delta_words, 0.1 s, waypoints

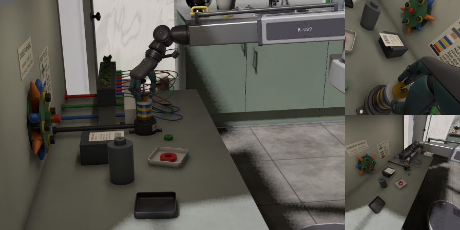R -114 544 1754, 1 100 0, -78 1 -62, 40, tips 15 19 122, 24 75 123, 6 75 122, -8 29 68, -17 30 61. Camera 1486, -1 33 94, 100 2 0

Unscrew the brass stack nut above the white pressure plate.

R left 1 up 1 cw 28 close 1t500500499i500500500m500499501r499501507l500501503
